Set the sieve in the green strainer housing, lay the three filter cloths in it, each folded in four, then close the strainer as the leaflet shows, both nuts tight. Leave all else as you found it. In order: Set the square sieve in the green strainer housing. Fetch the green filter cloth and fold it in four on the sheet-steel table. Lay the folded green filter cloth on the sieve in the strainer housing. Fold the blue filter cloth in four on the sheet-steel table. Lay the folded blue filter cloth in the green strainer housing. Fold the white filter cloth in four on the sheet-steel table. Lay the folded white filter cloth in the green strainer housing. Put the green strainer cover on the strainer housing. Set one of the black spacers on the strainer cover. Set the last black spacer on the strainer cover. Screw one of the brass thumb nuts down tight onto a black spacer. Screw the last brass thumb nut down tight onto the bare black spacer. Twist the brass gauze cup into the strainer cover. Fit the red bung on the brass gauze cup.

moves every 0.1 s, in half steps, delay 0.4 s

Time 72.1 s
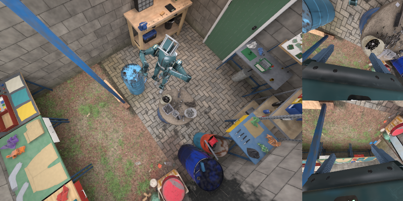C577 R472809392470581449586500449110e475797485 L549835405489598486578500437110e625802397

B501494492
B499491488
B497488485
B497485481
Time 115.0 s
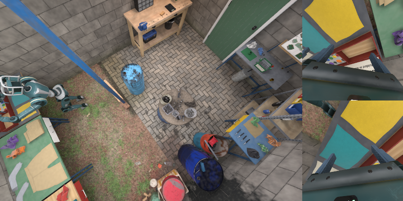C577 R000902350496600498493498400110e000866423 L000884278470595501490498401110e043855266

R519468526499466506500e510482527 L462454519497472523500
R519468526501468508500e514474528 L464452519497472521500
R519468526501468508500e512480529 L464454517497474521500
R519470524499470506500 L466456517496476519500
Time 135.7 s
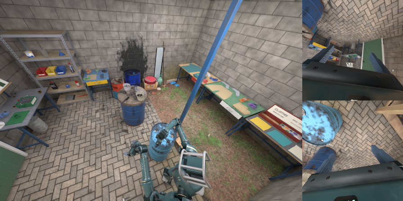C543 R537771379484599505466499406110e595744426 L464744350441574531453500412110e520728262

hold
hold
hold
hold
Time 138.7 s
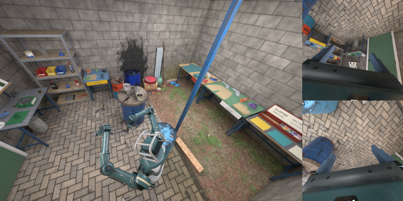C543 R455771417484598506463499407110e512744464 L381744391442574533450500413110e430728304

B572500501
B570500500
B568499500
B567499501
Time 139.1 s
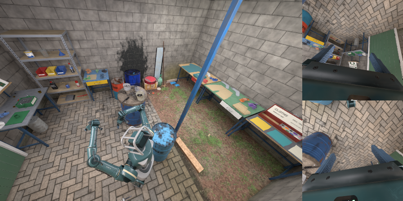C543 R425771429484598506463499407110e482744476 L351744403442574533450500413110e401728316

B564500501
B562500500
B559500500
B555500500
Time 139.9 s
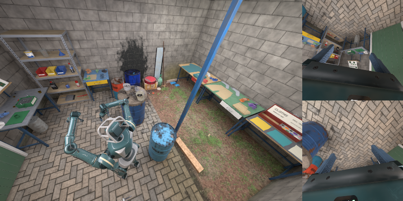C543 R369771451484599506463499407110e427744498 L296744425442574533450500413110e346728338

B534499500
B529500500
B523500500
B518500500
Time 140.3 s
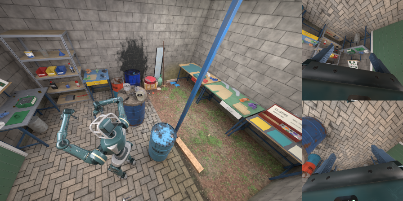C543 R351771458484599506464499407110e407744506 L278744432442574533451500413110e326728346

B512500500
B507500500
hold
B503499501
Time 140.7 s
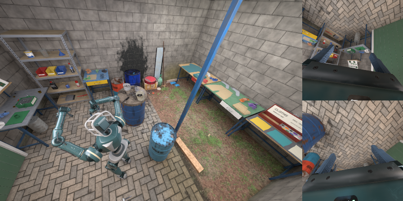C543 R337771464484599506463499407110e395744511 L264744438442574533451500413110e314728351

B507498502
B512497502
B517496502
B521495503
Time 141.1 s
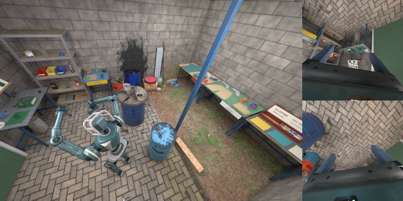C543 R334771466484599506463499407110e391744512 L260744439442574533451500413110e310728352

B525493505
B529492506
B533492506
B537491506
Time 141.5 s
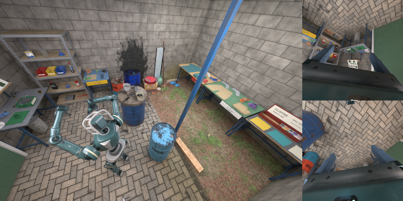C543 R331771467484598506464499407110e387744515 L257744440441574533451500413110e307728354

B541489507
B544488508
B547488508
B550488509
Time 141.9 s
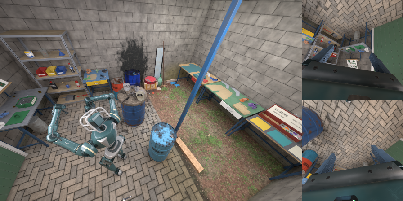C543 R318771474483598505466499406110e374744522 L245744446441574532453500412110e297728360

B553487509
B556486510
B559485510
B561484511
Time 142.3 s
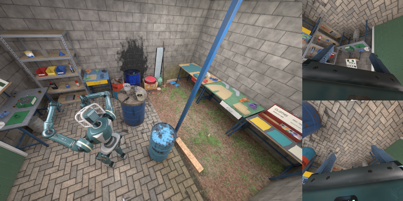C543 R299771484483598505468499405110e354744534 L227744454440574530455500411110e281728370

B564483511
B566483512
B567483512
B568483512
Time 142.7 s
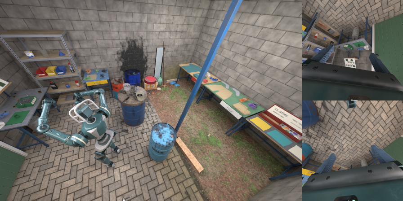C543 R275771496483598505471499404110e329744547 L204744463439574528457500410110e260728381

B569483512
B571482512
B571482512
B571482513
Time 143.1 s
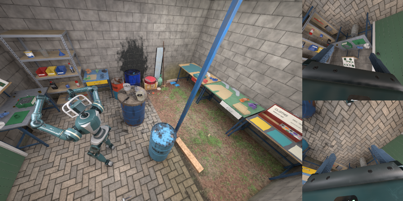C543 R247771508483598504474499403110e299744561 L177744474438574526461500408110e236728393

B571483513
B570483512
B570482512
B570482512
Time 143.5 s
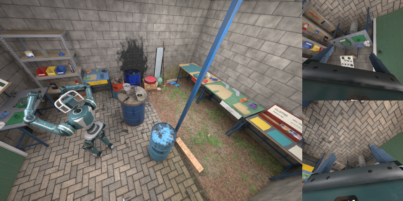C543 R216771521483598503478499402110e266744576 L147744484437574524464500407110e209728405

B569482512
B568483512
B566484512
B564484511
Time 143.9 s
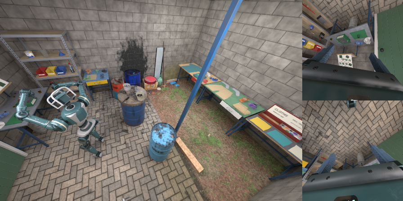C543 R188771531483599503481499402110e232744589 L121744491437574522467500405110e182728416

B562484511
B560485511
B557485510
B554486509
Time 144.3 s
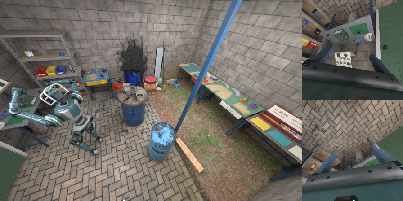C543 R157771541483599502485499401110e199744600 L091744499436574519471500404110e156728426

B551487509
B548488509
B545488508
B542489507
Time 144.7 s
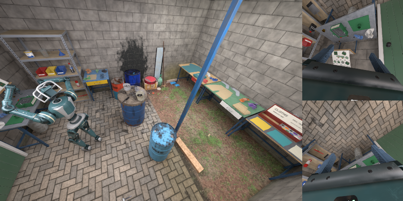C543 R125771550483599501489499401110e169744610 L061744505435574517475500403110e132728434

B538491507
B534492506
B530492505
B526493504
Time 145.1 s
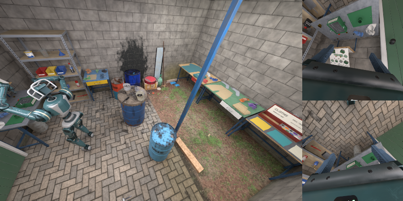C543 R105771555483599501491499400110e145744616 L042744508435574515477500403110e112728440

B522494504
B517495503
B513496503
B509498502
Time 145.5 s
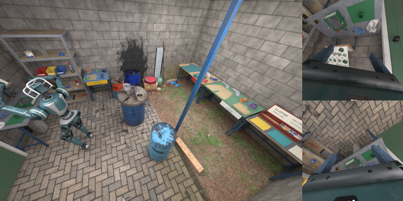C543 R088771558483599501493499400110e127744621 L026744511434574514479500402110e098728443

B505499501
B502499501
B504497503
B508493506
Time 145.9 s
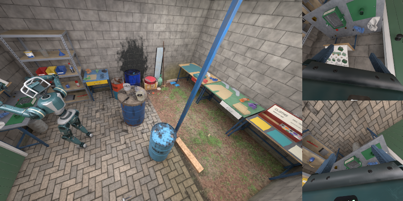C543 R078771561483599500494499400110e118744623 L017744512434574513480500402110e091728445

B513488509
B518484512
B522481515
B525478517
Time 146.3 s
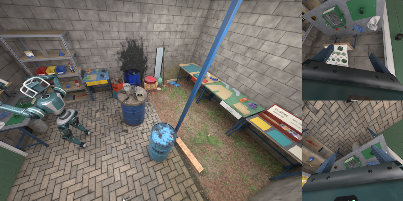C543 R076771561483598500495500400110e116744623 L015744512434574513481500402110e090728446

B528475520
B532472522
B535470524
B537468526
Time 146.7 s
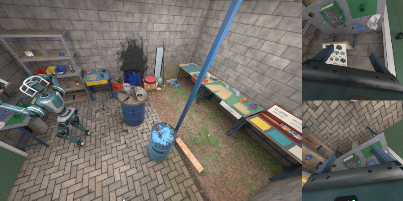C543 R067771564483598500498499400110e105744628 L008744514434574510484500401110e085728450

B539467528
B540466529
B541465529
B542464529
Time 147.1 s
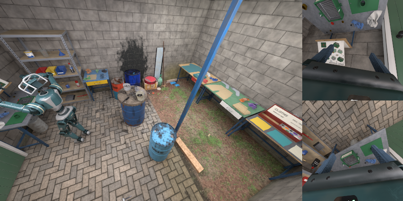C543 R053771569483598499504500400110e083744637 L000744515433574507490500401110e076728457

B542464529
B542464529
B541464529
B540466528
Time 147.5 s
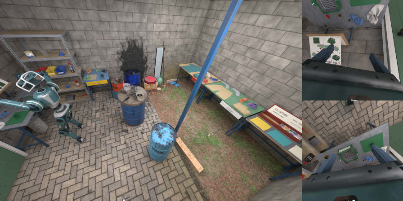C543 R031771575483598497513499401110e055744644 L000744516433574501499500400110e063728465

B538468527
B535470525
B532471523
B530474521
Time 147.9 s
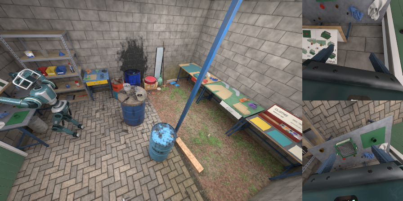C543 R004771579483599496523499403110e025744650 L000744515433574494509500400110e049728472

B526477518
B523480516
B519483514
B514487510
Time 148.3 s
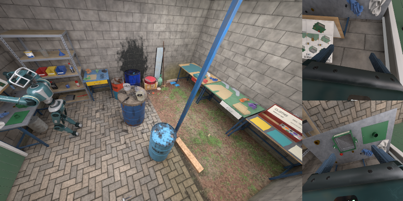C543 R000771580484599494531499405110e000744653 L000744513434574489517500401110e037728478

B510491507
B506495504
hold
hold
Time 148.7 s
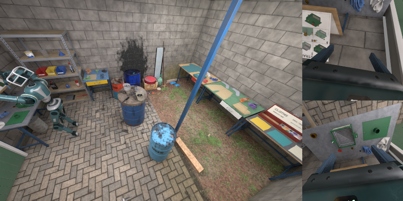C543 R000771580484599493535499406110e000744654 L000744511435574485522500402110e029728480

hold
hold
hold
R500502500 L500502500
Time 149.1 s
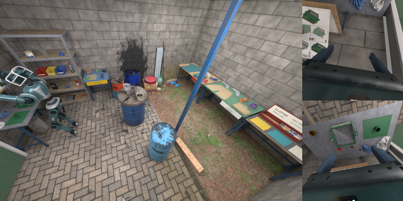C543 R000771580484599493537499407110e000744654 L000744511435574484523500403110e026728481

R500508500e500508500 L500508500e500508500
R500518500e500520500 L500518500e500520500
R500530500e500530500 L500530500e500532500
R500540500e500538500 L500540500e500538500
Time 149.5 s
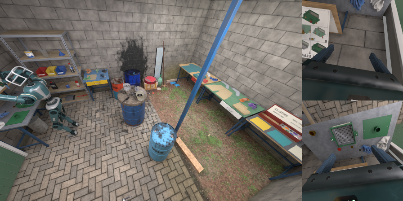C543 R000771580484598493537499407110e000744654 L000744511435574484523500403110e026728481

R500548500e499544503 L500548500e501544497
R500550500e499546503 L500550500e499544496
R500544500e498542501 L500546500e499542498
R500540500e500540500 L500540500e500540500
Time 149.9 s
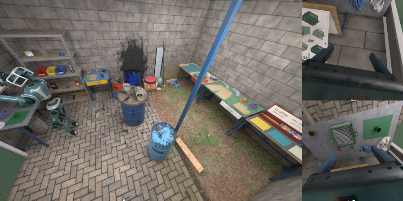C543 R000775580484598493537499407110e000748654 L000748511435574484523500403110e026732481

R500540500e500540500 L500538500e500540500
R500538500e500538500 L500536500e501538502
R500538500e500540500 L500538500e501538502
R500540500e500540500 L500540500e500540500
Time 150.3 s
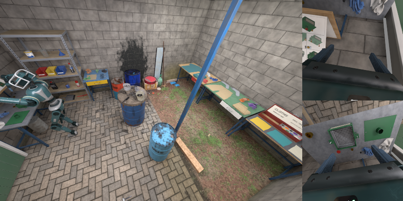C543 R000786580484598493537499407110e000758654 L000759511435574484523500403110e026742480

R500540500e500540500 L500540500e500540500
R500540500e500540500 L500540500e500540500
R500538500e500540500 L500538500e500540500
R500540500e500540500 L500540500e500540500
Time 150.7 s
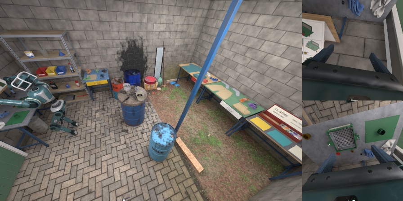C543 R000794580484598493537499407110e000767654 L000767511435574484523500403110e026750480

R500540500e500540500 L500540500e500540500
R500538500e500538500 L500538500e500540500
R500536500e500538500 L500536500e500538500
R500534500e499536498 L500534500e501536502
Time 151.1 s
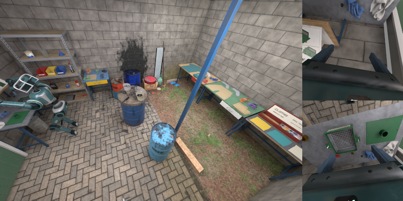C543 R000803580484598493537499407110e000775654 L000776511435574484523500403110e026759480

R500526500e501532497 L500526500e500534506
R500514500e501520497 L500514500e500522506
L500504500
hold
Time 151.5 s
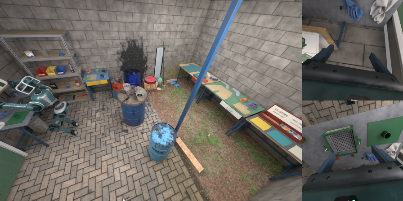C543 R000811580484598493537499407110e000784654 L000784511435574484523500403110e026768480

hold
hold
R500502500 L500502500
L503510497501500497500
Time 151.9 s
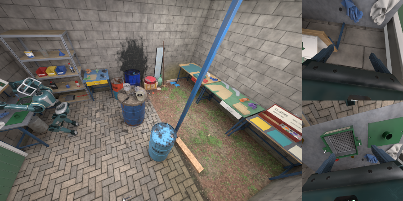C543 R000816580484599493537499407110e000789654 L000788511435574484523500403110e026773481

L507528486503498492500
L514548475505496485500
L521566468506496478500
L524578462507494475500
L525582460507494474500e501526471
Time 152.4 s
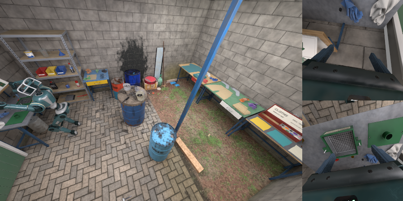C543 R000816580484598493537499407110e000789654 L000789511435574484523500403110e026773481

L525580460507494474500
L526578462508494473500
L526578462508494473500
L525578460507494474500
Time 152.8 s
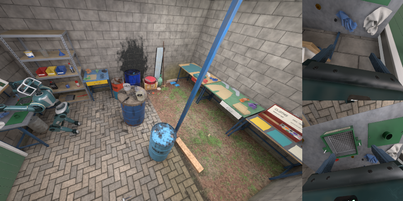C543 R000816580484598493537499407110e000789654 L000803504447584486526501404110e026779475

L524574464507494475500
L523568467506494478500e500526485
L518558471505496481500
L514542477505496485500
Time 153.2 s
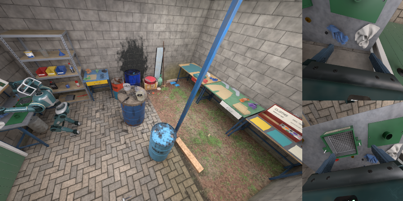C543 R000816580484598493537499407110e000789654 L000821495466594490531501405110e026786469

L509528485503498490500
hold
hold
L500500500
